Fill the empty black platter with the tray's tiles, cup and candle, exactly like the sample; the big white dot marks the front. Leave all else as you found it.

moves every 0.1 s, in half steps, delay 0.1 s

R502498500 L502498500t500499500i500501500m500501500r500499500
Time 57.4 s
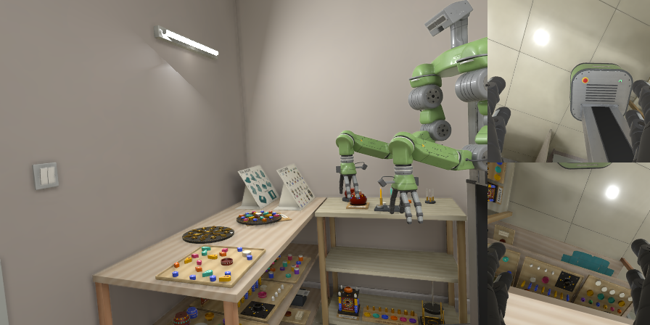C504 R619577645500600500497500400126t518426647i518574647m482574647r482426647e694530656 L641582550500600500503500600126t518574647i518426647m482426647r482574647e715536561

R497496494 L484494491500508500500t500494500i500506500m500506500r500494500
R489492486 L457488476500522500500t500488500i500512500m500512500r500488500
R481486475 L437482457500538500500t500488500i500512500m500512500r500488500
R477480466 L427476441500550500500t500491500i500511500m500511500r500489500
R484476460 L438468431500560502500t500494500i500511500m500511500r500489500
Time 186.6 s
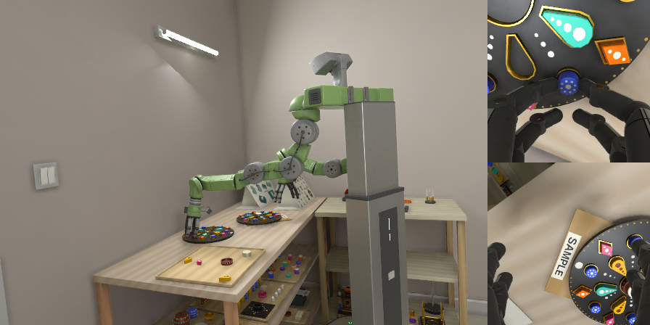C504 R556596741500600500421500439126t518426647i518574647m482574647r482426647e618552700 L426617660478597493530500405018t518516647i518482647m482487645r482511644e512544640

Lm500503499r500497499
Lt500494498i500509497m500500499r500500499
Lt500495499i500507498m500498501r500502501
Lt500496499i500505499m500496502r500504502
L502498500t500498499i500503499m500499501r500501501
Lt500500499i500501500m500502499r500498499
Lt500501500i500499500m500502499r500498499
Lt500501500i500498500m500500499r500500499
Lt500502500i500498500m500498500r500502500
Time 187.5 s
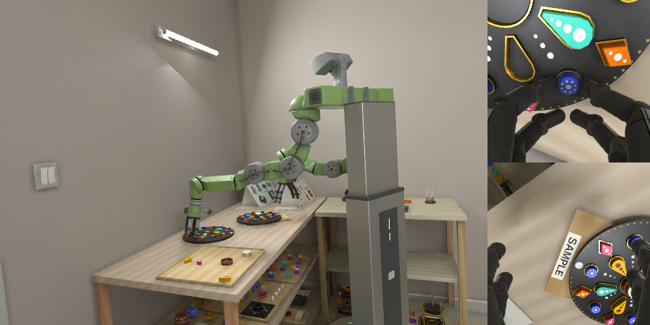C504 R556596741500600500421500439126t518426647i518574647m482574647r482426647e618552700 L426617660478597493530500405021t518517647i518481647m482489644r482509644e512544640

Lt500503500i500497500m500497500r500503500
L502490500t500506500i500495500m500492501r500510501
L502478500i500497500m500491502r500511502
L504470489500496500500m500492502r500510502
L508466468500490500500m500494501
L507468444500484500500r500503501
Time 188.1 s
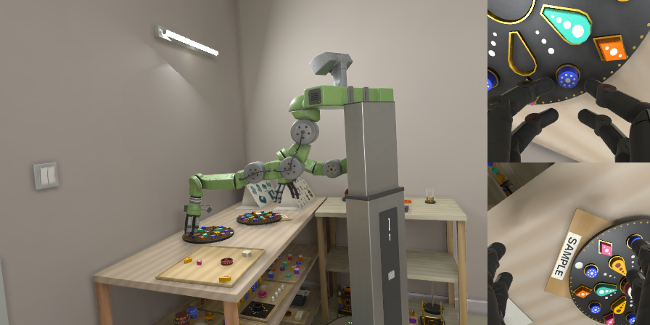C504 R556596742500600500421500439126t518426647i518574647m482574647r482426647e618552700 L426613658478597493532500405031t518524647i518477647m482479646r482521646e513543638

L511476418500476500500
L513482396500468500500
L513486377500464500500r500501500
L515488367500460498500
L515492367498458498500
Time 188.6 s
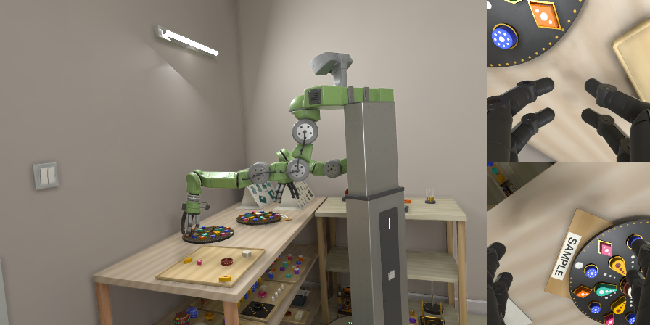C504 R556596741500600500421500439126t518426647i518574647m482574647r482426647e618552700 L428608631481597488556501417031t518524647i518477647m482477646r482523647e517543626

L515498367498460500500
L517504366500460500500
L517510375500462500500
L513518389498466500500
L512526412498472500500
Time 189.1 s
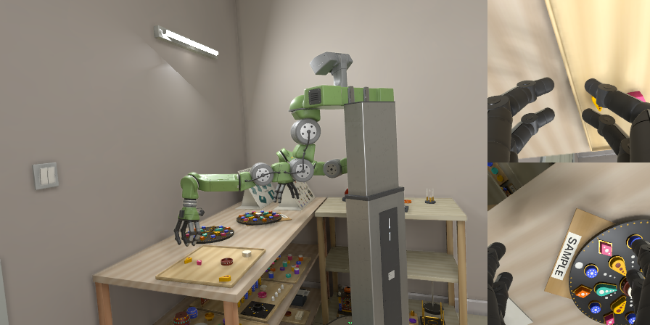C504 R556596741500600500421500439126t518426647i518574647m482574647r482426647e618552700 L433610592488598482585500447031t518524647i518477647m482477646r482523647e517543614

L510530437498480500500
L507526462498488500500
L505512485
hold
hold
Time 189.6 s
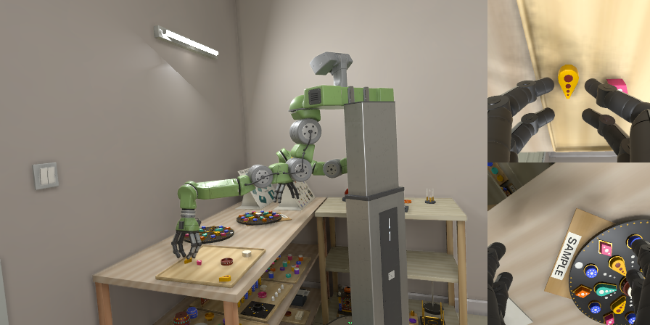C504 R556596741500600500421500439126t518426647i518574647m482574647r482426647e618552700 L434616583490597480590500456031t518524647i518477647m482477646r482523647e516544610

L502496500
hold
L502502500
L506510499
L506514499
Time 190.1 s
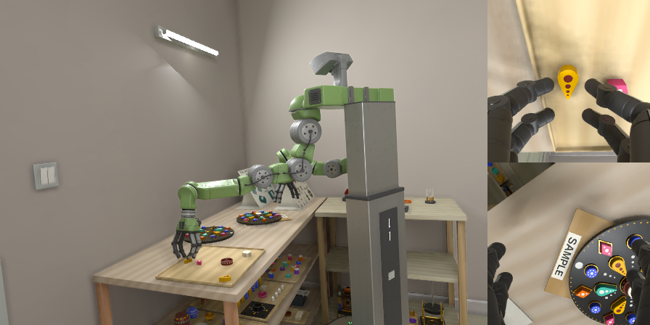C504 R556596741500600500421500439126t518426647i518574647m482574647r482426647e618552700 L434617582490597480590500455031t518524647i518477647m482477646r482523647e516545610

L504512499
L504506499
L504502499
hold
hold
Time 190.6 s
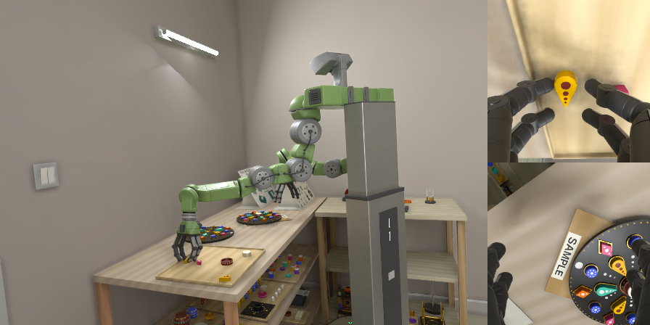C504 R556596741500600500421500439126t518426647i518574647m482574647r482426647e618552700 L435619582490597480590500456031t518524647i518477647m482477646r482523647e516546610

hold
Lt500494500i500506500m500504501r500495500
hold
Lt500494499i500506499m500504500r500495500
Lt500499500i500502500r500498500
Lt500491497i500514495m500513496r500488496
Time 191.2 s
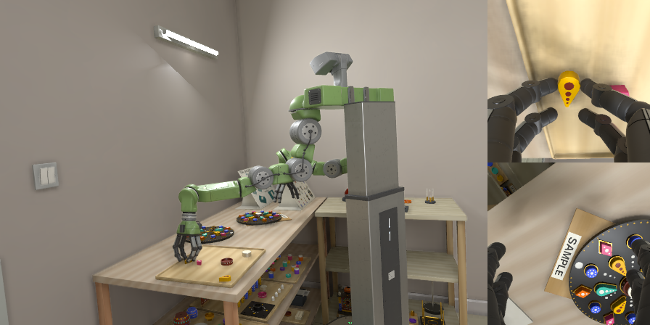C504 R556596741500600500421500439126t518426647i518574647m482574647r482426647e618552700 L435619582490597480590500456021t518519647i518481647m482481647r482519647e516546610

Lt500483493i500525489m500523490r500477490
Lt500478490i500530484m500527486r500473486
Lt500482492i500525488m500515492r500485492
L502490500t500483494i500523491m500509497r500492497
L502478500t500485494i500520492m500506498r500494498
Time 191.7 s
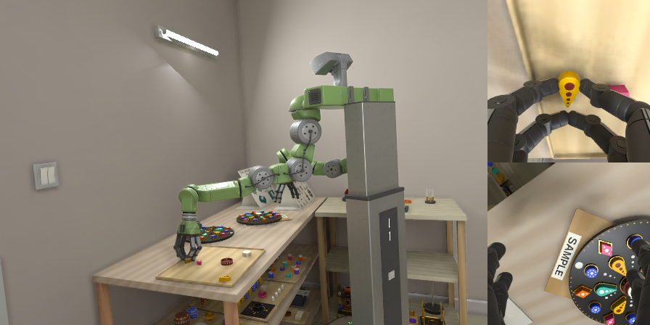C504 R556596741500600500421500439126t518426647i518574647m482574647r482426647e618552700 L435618582490597480590500456017t518517646i518484646m482494641r482505641e516545610

L504468509t500487495i500518493m500505499r500496499
L506464529500498500500t500489496i500516494m500502500r500498500
L509470557500494500500t500491497i500513496m500499501r500501501
L512478585500492500500t500493498i500510497m500497501r500503501
L515484609500492500500t500494498i500508497m500495501r500505501
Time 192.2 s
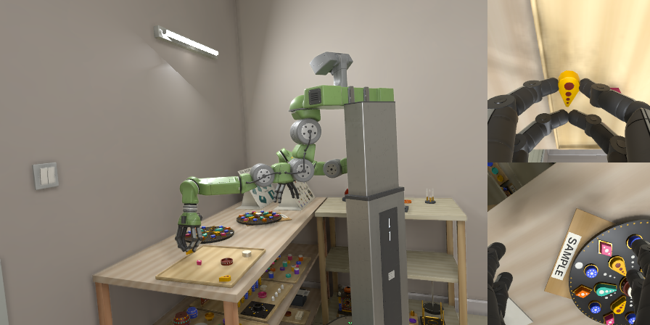C504 R556596741500600500421500439126t518426647i518574647m482574647r482426647e618552700 L436610597490597479591500460019t518517647i518483647m482492643r482508643e519543616

L516488625500490500500t500495499i500507498m500494502r500505502
L518492635502490500500t500496499i500506498m500495502r500505502
L518492637502490500500
L518492635502488500500
L518494637502488500500i500505499m500498501r500502501
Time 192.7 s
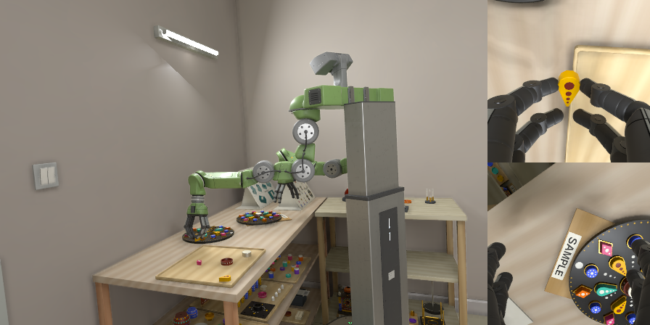C504 R556596741500600500421500439126t518426647i518574647m482574647r482426647e618552700 L440608631492597478595501468019t518518647i518482647m482487645r482513645e521541630

L518498637502488498500t500497499i500504499
L518500637502490500500m500498501r500502501
L518500637500490500500i500504499m500498500r500502500
L518502637500488500500
L517504629502490500500
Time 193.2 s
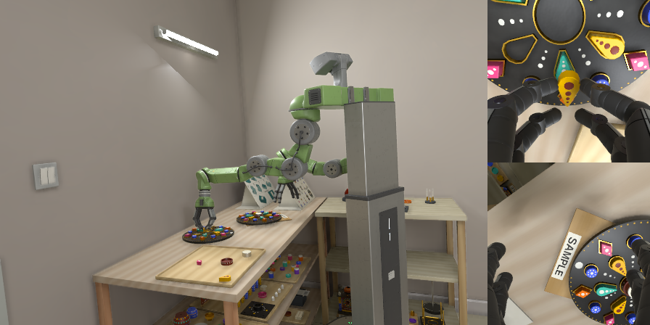C504 R556596741500600500421500439126t518426647i518574647m482574647r482426647e618552700 L444609669495597477598500479020t518518647i518482647m482484646r482516646e515534649

L516506615502492502500
L513508591502492502500t500495498i500507497m500503499r500497499
L509510568t500494498i500509497m500504499r500496499
L506508540502498500500i500510497m500505499r500495499
Lt500493498i500510497m500504499r500496499
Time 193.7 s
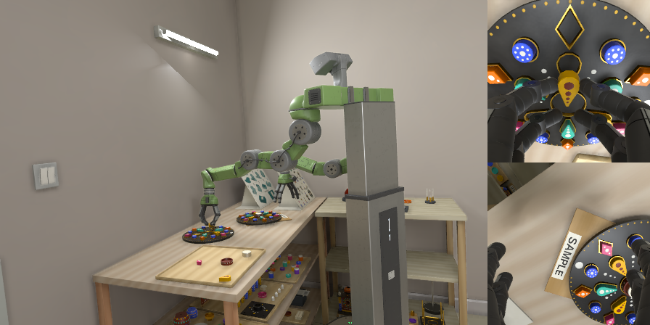C504 R556596742500600500421500439126t518426647i518574647m482574647r482426647e618552700 L447612692497597477599500484019t518517647i518482647m482487645r482513645e509529663

Li500509497
L504498497502500502500t500494498i500508498m500499500r500501500
Lt500496498i500506498m500497500r500503500
L504498499i500505499m500496501r500504501
L504502499500498500500t500497499i500505499m500496501r500504501
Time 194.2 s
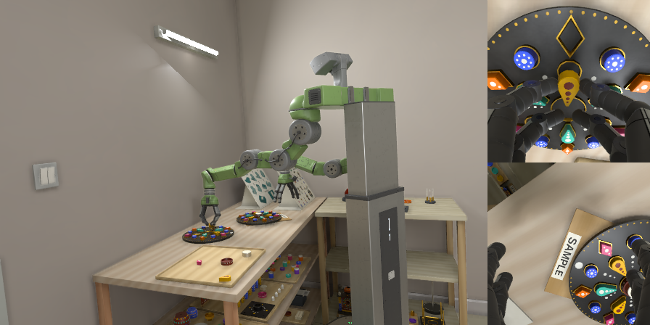C504 R556596741500600500421500439126t518426647i518574647m482574647r482426647e618552700 L447612692496597478599500484019t518517647i518482647m482487645r482513645e510529663

Re498498502 L504512501500494500500t500495499i500507498m500500501r500500501e495510505
Re498496502 L504516499500494500500t500492497i500513495m500506498r500494498e497518505
L504514499t500491497m500508497r500492497
L504510499t500493497i500511496m500504498r500496498
L504506499t500495498i500509497m500499500r500501500
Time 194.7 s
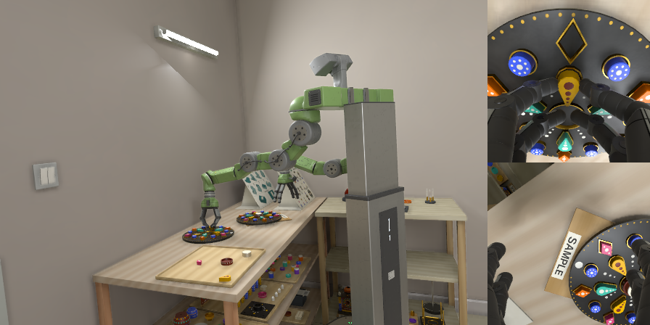C504 R556596741500600500421500439126t518426647i518574647m482574647r482426647e618551700 L447617693497597478599500488019t518517647i518483647m482491643r482509643e509532664

L504504499i500507498m500495502r500505502
Lt500495499i500506498
Lt500494498i500508497m500499500r500501500
Lt500493498i500510497m500502499r500498499
Li500509497
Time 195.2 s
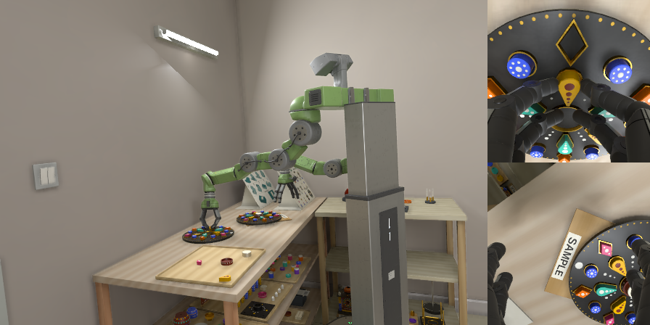C504 R556596741500600500421500439126t518426647i518574647m482574647r482426647e618551700 L447617693497597478599500488019t518518647i518483647m482488644r482511644e509533664

L504500497t500492497i500510497m500503499r500497499
L504498497
L506498497m500501500r500499500
L504500497i500509497
hold
Lt500493498m500499500r500501500
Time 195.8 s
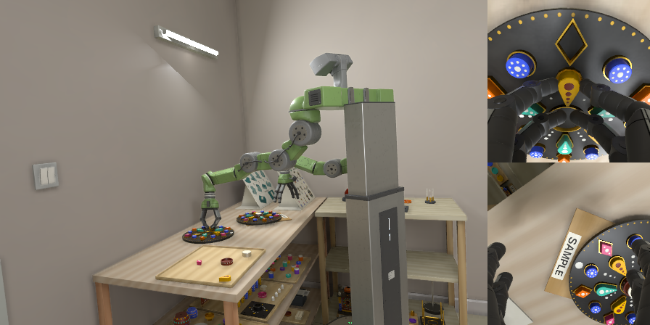C504 R556596742500600500421500439126t518426647i518574647m482574647r482426647e618551700 L447617693497597478599500488019t518517647i518483647m482490644r482509644e509533663

Lt500494498i500508498r500501501
Lm500499501
L504498499m500499501r500501501
Lm500499501r500501500
Li500508497m500499500
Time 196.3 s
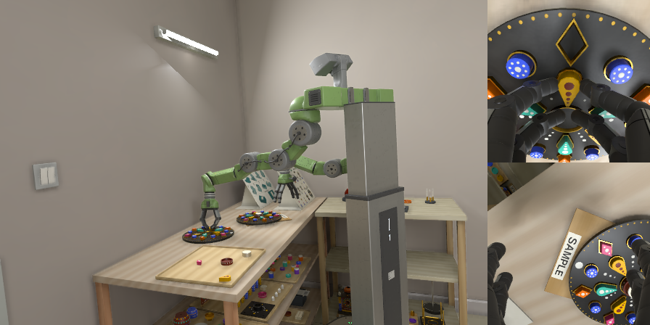C504 R556596741500600500421500439126t518426647i518574647m482574647r482426647e618551700 L447617693497597478599500488019t518517647i518482647m482489645r482511645e509533664

L507498497t500495499i500507498m500498501r500502501
Li500506498r500502501
Li500507498
Lt500496498i500506498m500498500r500502500
Lm500498500r500502500
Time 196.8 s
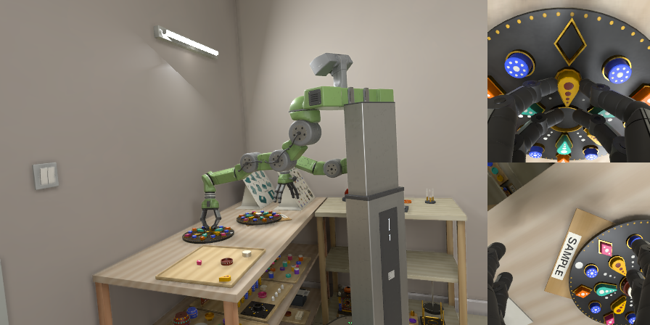C504 R556596741500600500421500439126t518426647i518574647m482574647r482426647e618551700 L447617692497597478599500488019t518517647i518482647m482487646r482513645e509533663

Lt500498499i500504499
Lt500499500i500501500m500501500r500499500
L506496499t500500501i500499500m500501500r500499500e502508500
Lt500501500i500498500m500499500r500501500e504512499
Lt500502500i500498500r500502500
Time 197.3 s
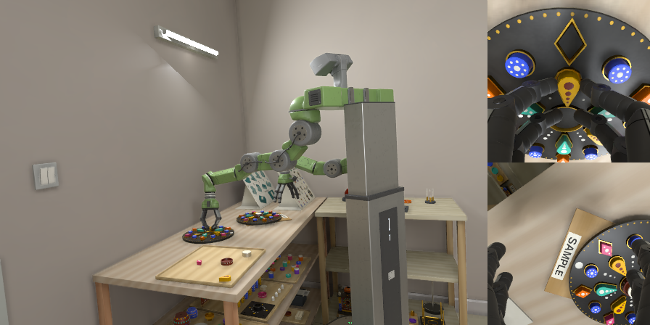C504 R556596741500600500421500439126t518426647i518574647m482574647r482426647e618552700 L448617692497597478599500488022t518518647i518480647m482486645r482513645e510535663

Lt500503500i500498500m500497500r500503500
L504494497t500505500i500495500m500494501r500506501
L504484497m500493501r500507501
L503474495i500498500m500493501r500507501
L508468480500494500500t500501499i500500499
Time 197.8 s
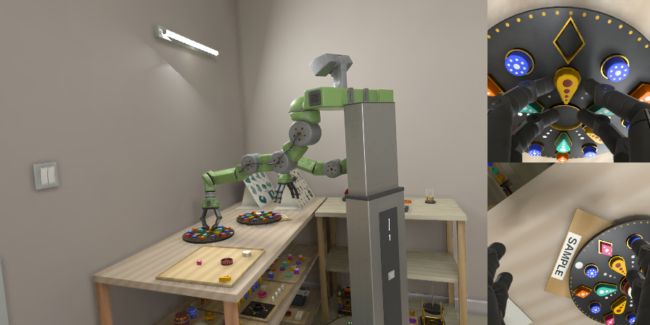C504 R556596741500600500421500439126t518426647i518574647m482574647r482426647e618552700 L448615692497597478599500488032t518523647i518476647m482480646r482520646e511534662

L512466459498486500500
L519474431498476500500
L523484406498468500500
L527490387496462499500
L531492374496456499500
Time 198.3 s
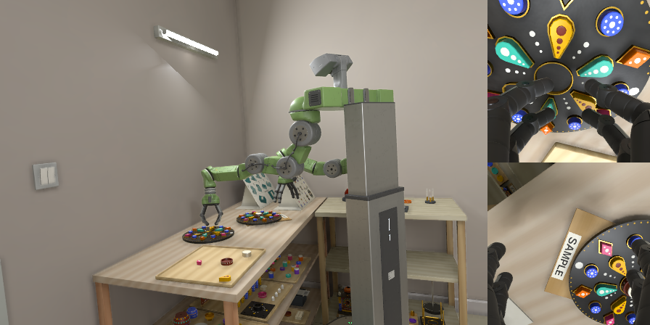C504 R556596741500600500421500439126t518426647i518574647m482574647r482426647e618552700 L452609675501597477600501508031t518524646i518476646m482477647r482523646e518535649

L532494370495454497500
L532494372495454497500
L530494372495454497500
L530494370495454497500
L530496370495456497500
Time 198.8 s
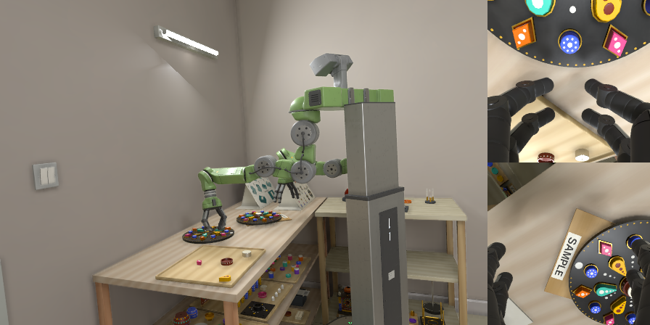C504 R556596741500600500421500439126t518426647i518574647m482574647r482426647e618552700 L460607640513596477587500549031t518524646i518476646m482477647r482523646e526536631

L530496370495456497500
L530498372495454497500
L530498372495454497500
L528500372495456497500
L527500375495456497500
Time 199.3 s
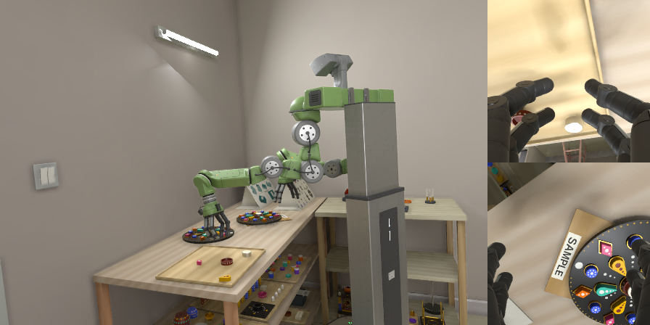C504 R556596741500600500421500439126t518426647i518574647m482574647r482426647e618552700 L468607605524595483559500581031t518524646i518476646m482477647r482523646e529536618

L528504372497456496500
L528506372497456496500
L526506373497456496500
L525508375497456496500
L526512373497456496500
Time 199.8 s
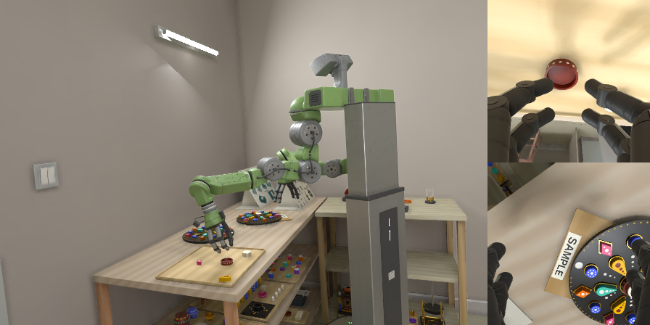C504 R556596741500600500421500439126t518426647i518574647m482574647r482426647e618552700 L476608570533594494520499598031t518524646i518476646m482477647r482523646e525537601

L524514373497456496500
L521514386498460498500
L520514402498466498500
L514516426498476500500
L509516449498484500500
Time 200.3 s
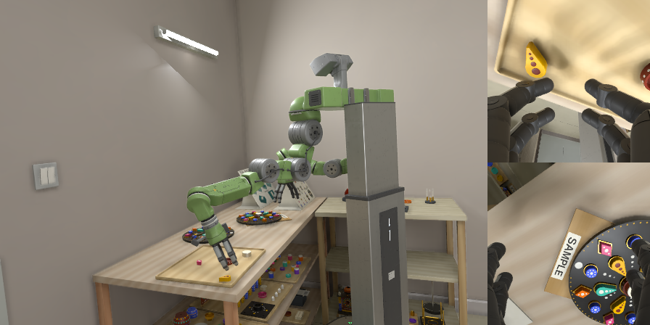C504 R556596741500600500421500439126t518426647i518574647m482574647r482426647e618552700 L482613540537593507482499598031t518524646i518476646m482477647r482523646e518535580

L505508475498492500500
hold
hold
hold
Le505550505
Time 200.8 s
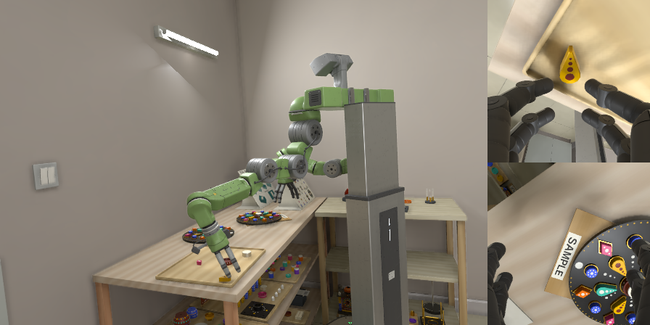C504 R556596742500600500421500439126t518426647i518574647m482574647r482426647e618552700 L482614535536593509477500597031t518524646i518476646m482477647r482523646e517535577

hold
L500500500
hold
L500500502
hold
